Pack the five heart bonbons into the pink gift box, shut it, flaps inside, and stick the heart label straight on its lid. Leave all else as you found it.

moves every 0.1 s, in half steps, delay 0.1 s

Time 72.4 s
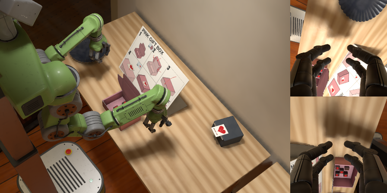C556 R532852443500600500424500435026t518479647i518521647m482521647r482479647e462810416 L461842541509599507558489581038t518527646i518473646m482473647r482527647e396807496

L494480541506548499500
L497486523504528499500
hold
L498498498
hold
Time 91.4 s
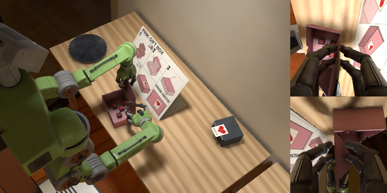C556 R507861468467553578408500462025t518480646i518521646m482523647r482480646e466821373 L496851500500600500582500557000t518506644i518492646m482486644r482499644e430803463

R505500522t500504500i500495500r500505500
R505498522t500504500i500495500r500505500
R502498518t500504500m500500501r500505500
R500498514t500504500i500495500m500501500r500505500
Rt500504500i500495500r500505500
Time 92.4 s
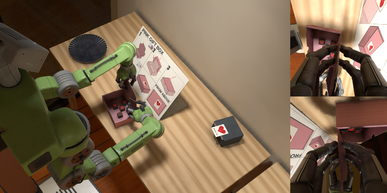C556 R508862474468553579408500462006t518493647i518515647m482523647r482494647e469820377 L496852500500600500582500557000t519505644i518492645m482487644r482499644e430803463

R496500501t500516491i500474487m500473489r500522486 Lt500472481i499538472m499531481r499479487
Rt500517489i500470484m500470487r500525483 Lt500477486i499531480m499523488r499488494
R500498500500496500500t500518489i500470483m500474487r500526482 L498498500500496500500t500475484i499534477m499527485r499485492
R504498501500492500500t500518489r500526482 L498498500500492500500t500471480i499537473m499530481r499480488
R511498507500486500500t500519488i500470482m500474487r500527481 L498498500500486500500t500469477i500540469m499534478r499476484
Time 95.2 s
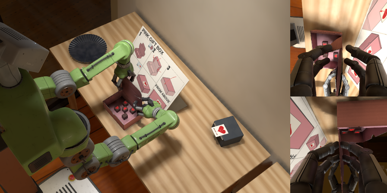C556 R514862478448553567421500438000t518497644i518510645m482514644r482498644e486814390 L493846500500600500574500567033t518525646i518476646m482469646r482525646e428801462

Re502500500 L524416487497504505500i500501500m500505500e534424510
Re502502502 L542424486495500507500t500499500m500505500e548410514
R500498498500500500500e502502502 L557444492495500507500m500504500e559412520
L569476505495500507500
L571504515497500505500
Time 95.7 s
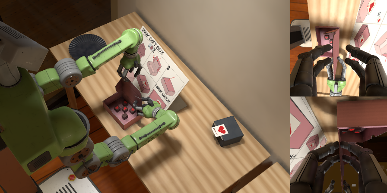C556 R514862478448553567421500438000t518497644i518510645m482514644r482498644e486815390 L501828498496600497577505563031t518524647i518476647m482475647r482524647e437783465

L546528510496500503500
L514538502496500503500
R496496499 L495528497
L494510497
hold
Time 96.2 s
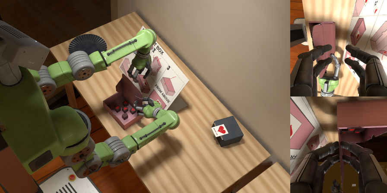C556 R514862478448553567421500438000t518497644i518510645m482514644r482498644e486815390 L511833500491599493577511563031t518523647i518477646m482476647r482524647e448779469

Ri500461472m500464476r500534473
L498500498
L486498490498500502500
Re502486502 L471498478
L464500471497500505500
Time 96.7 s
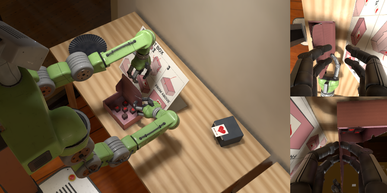C556 R514862478448553567421500438000t518497644i518510645m482514644r482498644e486815390 L510834499491599493577511563031t518523647i518477646m482476647r482524647e447780469

L462506471493500507500
L466514474491500509500
L468524476493500509500
L475532481493500509500m500498500
Ri500462473r500533475 L480538485493500509500
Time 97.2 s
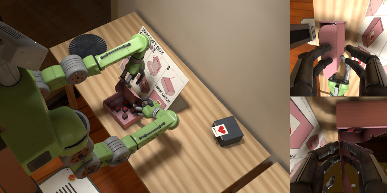C556 R514862478448553567422501438000t518496645i518509645m482515644r482499644e486814390 L502836493486598488576518562030t518523647i518478646m482478646r482524647e441781465

L486542490493500509500i500498501
L491540495493500509500m500497501
R495496497503502495500 L491530495495500507500i500497501m500496501
R491498495509502491500 L487518492m500497501
R489498491512500486500 L484510488
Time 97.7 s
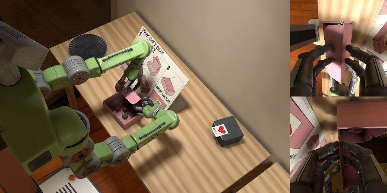C556 R514862478449553567421502438000t518496644i518509645m482514644r482499644e486815389 L499845490478596482574528561031t518523647i518476647m482476646r482524647e443783466

R489498491512500486500 L484510486
R491498493512500486500 L484510486498500500500
R491498493512500486500 L486512488i500501500m500501500
R491498493514500484500 L487514492
R491500493512500486500 L489512491m500502500
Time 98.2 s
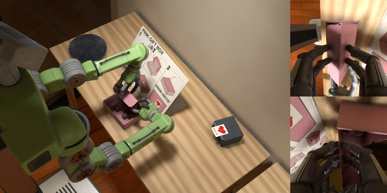C556 R512862477455552573423519439000t518497644i518509645m482514644r482499644e479818384 L495848487478596481574529561033t518523647i518475647m482474647r482524647e440786465

R493498495507500491500i500461472m500463475 L491508493i500502500
Lm500503500
R498498500502500500500
R498498500 Li500503500m500504500
Lm500504499
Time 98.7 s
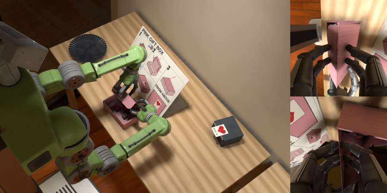C556 R511862476459551576424528441000t518497644i518509645m482514644r482498644e476820382 L494850486478596482574529560033t518524647i518475647m482475647r482524647e438787464

Rt500519488i500469481m500470483r500527482 L498500498m500504499
R496498499t500507497i500488495m500489496r500510495
R494498497t500499500i500500501m500501500r500499500 Lt500500499i500503499m500504499
R493500495t500499500i500501500m500501500 Lm500505499r500499500
R493500495t500499500i500501500m500502500r500499500 Li500504499
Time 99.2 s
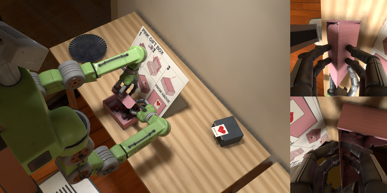C556 R511862476459551576424528441001t518494645i518511646m482516644r482495645e475820381 L494850486478596481574529560033t518524646i518476647m482475647r482524647e438787464

R491500495t500499499i500502499m500502500r500499499 Lt500499500
R491500495t500493500i500506500m500506501r500494500 Lt500499500r500498499
R492500489t500484500i500512500m500515501r500483500 Lt500496499i500508498m500509497r500493498
R496496482t500483500i500510501m500517502r500481500 Lt500495499i500510498m500511497r500490498
R505488475t500490501i500506501m500514501 Lr500491498
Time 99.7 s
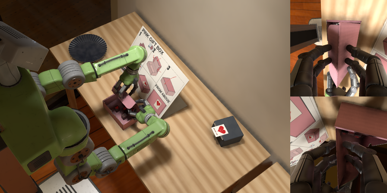C556 R510862473459550576424528441025t518479646i518521646m482528646r482481646e474821380 L494850486478596481574529560031t518524646i518477646m482477647r482523646e438787464

R512482470t500498501m500505501r500495501 Li500508498m500509498
R519470461m500499501r500501501
R526460452 Lt500496499i500507498m500507498r500493498
R526458452m500497500 Lt500497499i500505498m500506498r500495498
R523462461m500497500 Lt500498500i500504499m500505499r500496499
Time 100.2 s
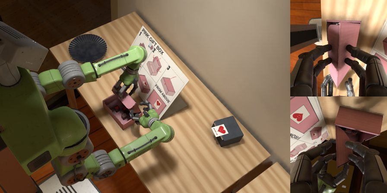C556 R514855464460550576424528441029t518477647i518523646m482532647r482477646e473820377 L494850486478596481574529560031t518524646i518477647m482476647r482523647e438787464

R511478476m500496500 Lt500499499m500504499r500497499
Rm500495500 Lt500497499i500505499m500506499r500495499
Rm500495500
Rm500495500 Lt500495499i500508498m500509498r500492498
Rm500495500 Li500509498
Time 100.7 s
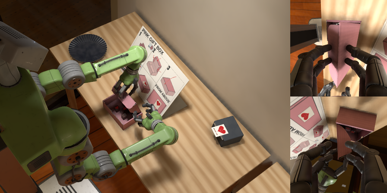C556 R517851460459550576424528441029t518477647i518523646m482526647r482477647e474819376 L494850486478596481574529560031t518524646i518477646m482476647r482523646e438787464

hold
Rm500498500e504512501
Lt500496499i500507498m500508498r500493498
Lt500497499m500507498r500494498
Lt500498499i500506498m500506498r500495499
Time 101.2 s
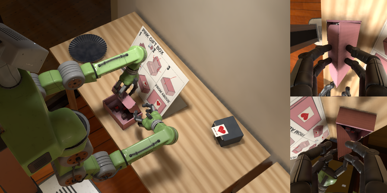C556 R517851460459550576424528441029t518477647i518523646m482523647r482477647e474821376 L494850486478596481574529561030t518523646i518477646m482476647r482523646e438788464

Li500505498r500496499
hold
Lt500495499i500508498m500509498r500492498
R508498497 L495502497504500497500
R531498492501504504500 L486510490512502486500
R560498482503510510500 L475518481521504475500
R589498474508520517500 L468524474526502466500r500493498
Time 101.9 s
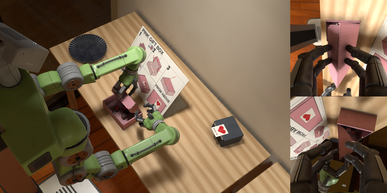C556 R519852460459550576423527442029t518477647i518523646m482523647r482477647e476820376 L493851486481597485575524561030t518523646i518477646m482476647r482522646e435790462

R607500469509530525500 L468528474527502464500i500509498
R611502469513542537500 L468532474528502466500
R607502469518552546500 L470536476528500466500t500497499i500508498m500508498r500494499
R593502471521558552500 L473540478529500464500t500498499i500507498m500507498r500495499
R579500475519560552500 L473542479529500464500i500505499
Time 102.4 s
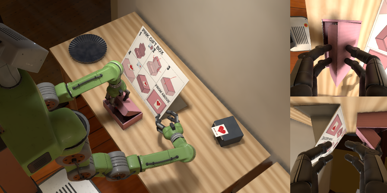C556 R549851452476528593404504474029t518477647i518523646m482522647r482477647e490818374 L486859480515598511577481561030t519523646i518477646m482477647r482522646e402811444

R570500478520560554500 L475544483528500466500m500505499r500496499
R562502481522560554500 L478540487521500473500r500495499
R556502484522562554500 L484530490503502495500t500498500
R553502487522562554500 L491520493486502518500t500499500i500502499m500503499
R551500487522562554500 L496512499476500530500t500501500r500496499
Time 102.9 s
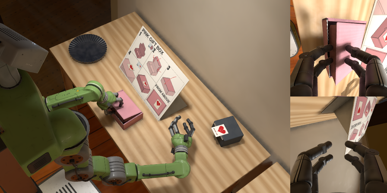C556 R566851447514509599409463516029t518477647i518523646m482522647r482477647e485821372 L482867476533591526571458556026t519522645i518480646m482479646r482523646e387817439

R547500488522560554500 L498510500474500534500t500502501i500497500m500497500r500501500
R541498490522560556500 L498510500476500532500i500496501m500495501
R537496491522560554500 L498510498479500525500r500504501
R531496492519556548500 L496510499488500514500m500498501
R525496492516552544500 L496508499r500502501
